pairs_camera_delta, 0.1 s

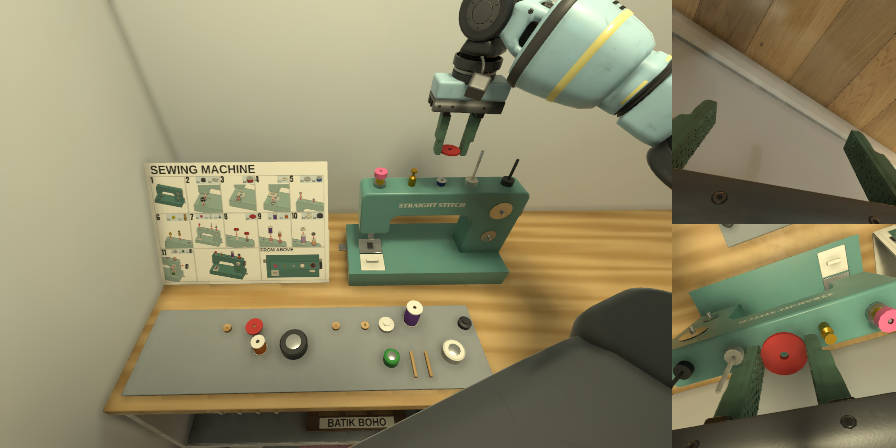R 213 -143 544, -1 73 68, -100 -5 4, 36. L -318 910 518, -12 74 67, 37 65 -66, 110. Base. Head -22 43. Camera 1390, 0 -73 -68

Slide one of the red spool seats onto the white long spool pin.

R: position x=+47 y=-36 z=-7 rotation rx=+0.5 ry=-1.7 rz=-2.3 grip=-4 | L: position x=+0 y=+0 z=+0 | base forward=+0 left=+0 turn_left=+0.0
